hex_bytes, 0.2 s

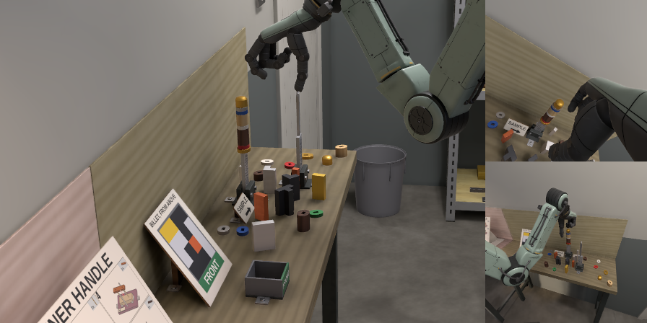R 53 463 1699, -10 99 -5, -93 -8 35, 44, tips 20 8 148, 22 89 131, 8 52 90, -14 49 80. Camera 748, -2 36 93, 100 5 0

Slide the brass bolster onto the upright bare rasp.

6297AF8357FF8519D4B7C800863757800800800800800800800800800
